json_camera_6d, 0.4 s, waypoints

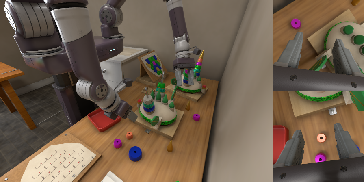R -34 97 518, 38 47 80, 78 30 -55, 55. L 245 -39 632, 7 100 -4, -98 6 -21, 55. Base. Camera 1251, -3 -86 -51
{"right": {"position": [-0.034, 0.097, 0.518], "rotation": [0.498, -0.830, 0.251, 0.780, 0.303, -0.547], "gripper": 0.055}, "left": {"position": [0.245, -0.039, 0.632], "rotation": [0.209, -0.053, -0.976, -0.975, 0.062, -0.212], "gripper": 0.055}, "base": [0.000, 0.000, 0.000]}

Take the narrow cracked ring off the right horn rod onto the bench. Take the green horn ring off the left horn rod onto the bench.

{"right": {"position": [0.026, 0.011, 0.520], "rotation": [0.447, -0.884, 0.135, 0.785, 0.315, -0.534], "gripper": 0.055}, "left": {"position": [0.152, -0.128, 0.645], "rotation": [0.249, -0.144, -0.958, -0.969, -0.037, -0.246], "gripper": 0.055}, "base": [0.000, 0.000, 0.000]}
